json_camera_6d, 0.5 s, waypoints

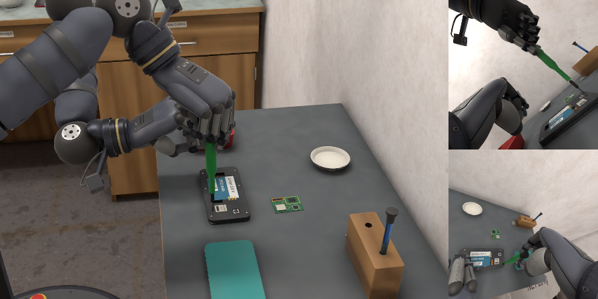R -19 -10 847, 5 83 56, 93 17 -34, 2, tips 16 34 124, 16 58 125, 6 45 63, -10 43 56, -22 42 51. L -21 -13 981, 85 30 43, -50 68 53, 0, tips 21 -44 80, 18 -48 125, 6 -43 74, -10 -40 67, -22 -39 60. Base. Camera 1489, -1 -83 -56
{"right": {"position": [-0.019, -0.010, 0.847], "rotation": [0.374, -0.531, 0.761, 0.926, 0.171, -0.336], "gripper": 0.002, "thumb": [0.016, 0.034, 0.124], "index": [0.016, 0.058, 0.125], "middle": [0.006, 0.045, 0.063], "ring": [-0.010, 0.043, 0.056], "little": [-0.022, 0.042, 0.051]}, "left": {"position": [-0.021, -0.013, 0.981], "rotation": [0.132, 0.667, -0.733, -0.503, 0.683, 0.530], "gripper": 0.000, "thumb": [0.021, -0.044, 0.080], "index": [0.018, -0.048, 0.125], "middle": [0.006, -0.043, 0.074], "ring": [-0.010, -0.040, 0.067], "little": [-0.022, -0.039, 0.060]}, "base": [0.000, 0.000, 0.000]}

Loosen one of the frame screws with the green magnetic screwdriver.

{"right": {"position": [-0.020, -0.007, 0.847], "rotation": [0.407, -0.511, 0.758, 0.913, 0.191, -0.361], "gripper": 0.000, "thumb": [0.019, 0.061, 0.112], "index": [0.021, 0.031, 0.112], "middle": [0.006, 0.044, 0.064], "ring": [-0.011, 0.043, 0.056], "little": [-0.022, 0.042, 0.051]}, "left": {"position": [-0.021, -0.012, 0.980], "rotation": [0.132, 0.667, -0.733, -0.503, 0.682, 0.531], "gripper": 0.000, "thumb": [0.021, -0.044, 0.080], "index": [0.017, -0.048, 0.124], "middle": [0.006, -0.043, 0.075], "ring": [-0.010, -0.040, 0.067], "little": [-0.022, -0.039, 0.060]}, "base": [0.000, 0.000, 0.000]}
